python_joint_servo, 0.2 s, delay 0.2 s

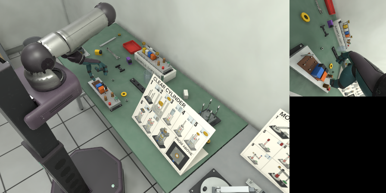R joints 0 86 46 112 64 -96 -58, 384 108 128, -11 -55 -83, 97 -23 2, 63, tips 15 8 124, 24 85 126, 7 86 126, -10 41 66, -21 39 60. Torso joints 901. Base. Camera -197 -681 1009, 52 40 -75, 61 -79 0
arm.servo_j([0.000, 1.500, 0.798, 1.951, 1.115, -1.676, -1.019])
arm.gripper.move(0.063)
arm.move_thumb(0.015, 0.008, 0.124)
arm.move_index(0.024, 0.085, 0.126)
arm.move_middle(0.007, 0.086, 0.126)
arm.move_ring(-0.010, 0.041, 0.066)
arm.move_little(-0.021, 0.039, 0.060)
torso.move(0.901)
base.move(0.000, 0.000, 0.000)

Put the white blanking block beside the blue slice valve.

arm.servo_j([-0.002, 1.500, 0.799, 1.952, 1.117, -1.679, -1.016])
arm.gripper.move(0.062)
arm.move_little(-0.022, 0.039, 0.059)
base.move(0.055, -0.047, 0.000)
